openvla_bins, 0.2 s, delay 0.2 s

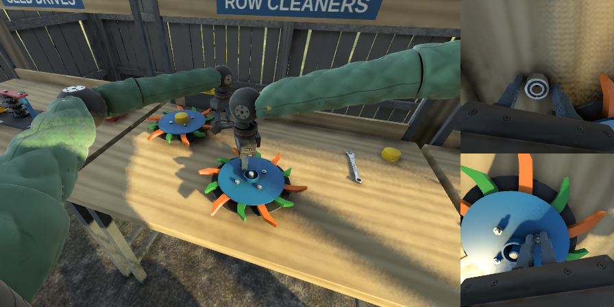R 42 36 671, 1 78 63, -13 -62 77, 12. L -33 -150 979, 0 77 63, -65 48 -59, 54. Base. Camera 518, 0 -78 -63

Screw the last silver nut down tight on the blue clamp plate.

128 129 128 128 128 128 63 128 128 128 128 128 128 124 128 128 128
